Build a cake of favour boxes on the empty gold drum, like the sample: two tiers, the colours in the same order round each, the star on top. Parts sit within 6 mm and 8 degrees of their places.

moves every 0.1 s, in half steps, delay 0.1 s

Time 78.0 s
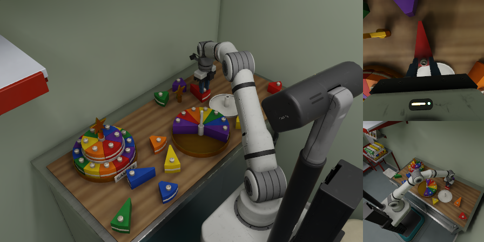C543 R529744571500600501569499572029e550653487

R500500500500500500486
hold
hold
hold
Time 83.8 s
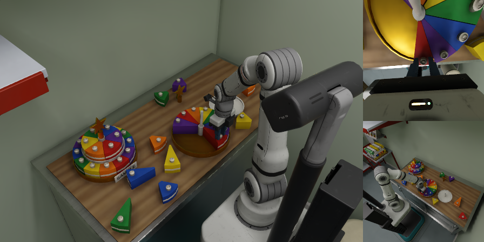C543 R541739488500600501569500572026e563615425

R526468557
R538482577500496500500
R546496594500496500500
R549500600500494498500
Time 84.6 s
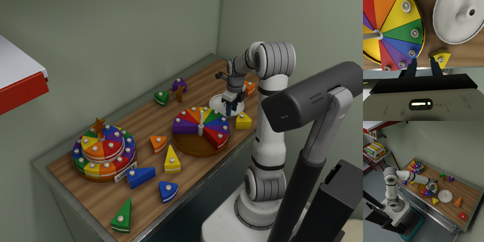C543 R556733520500600501565500576035e565620444

R549502604500496500500
R549500604500494500500
R551500602502494500500
R551500600502494498500
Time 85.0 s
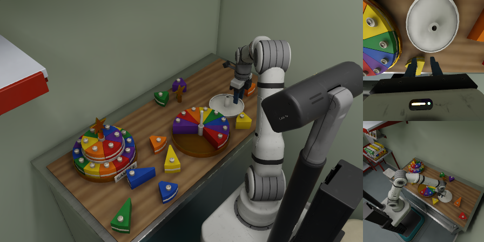C543 R567733541499600500562500579035e568628461

R551500602502494498500
R549500604
R549500602502496500500
R548500596502494500500
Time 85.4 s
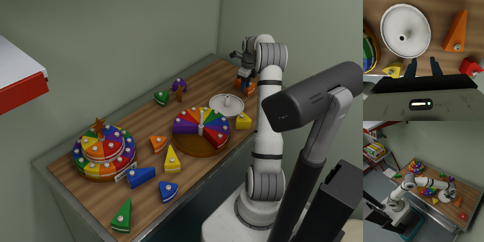C543 R577733563500600500559499581035e573639476

R543500585
R534500568502496500500
R522506543
R511514523
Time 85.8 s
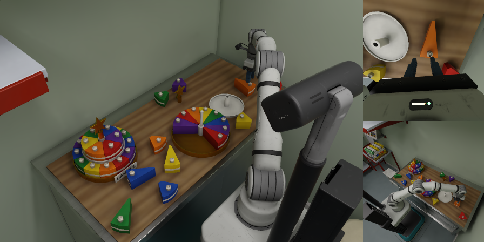C543 R586733580500600501556499583035e577654489

R503514510
R501508504
hold
hold
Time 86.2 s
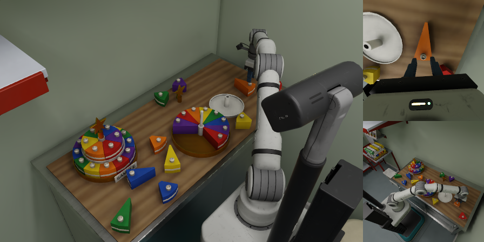C543 R588735583500600501555499583035e578658492

hold
R498512500
R498526500
R500536500
R500536500500500500494
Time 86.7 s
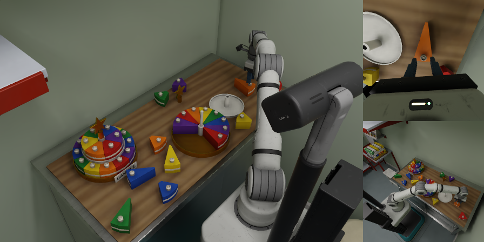C543 R588738583500600501555499583035e578659492

R500528500
R500516500
R500506500
hold
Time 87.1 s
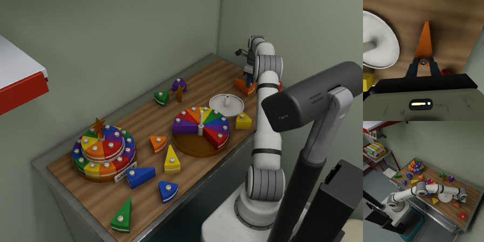C543 R588744584500600501555499583029e578661494

R500500500500500500486
hold
hold
hold
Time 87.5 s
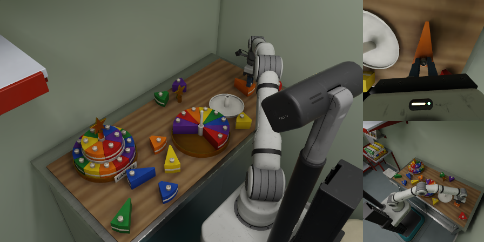C543 R588744584500600501555499583018e578661494

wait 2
R500496500500500500497
R497490496
R492476485500502500500
R483462468500504500500
R474448445500508500500
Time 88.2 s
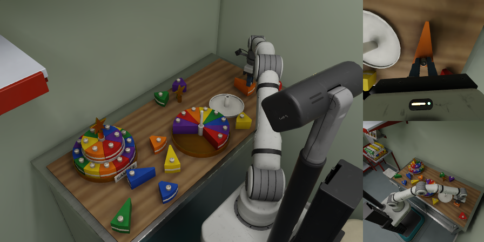C543 R587742582500600501556499583018e578659492

R465438428500510500500
R462434417500512500500
R461436411498512500500
R461440411498512500500
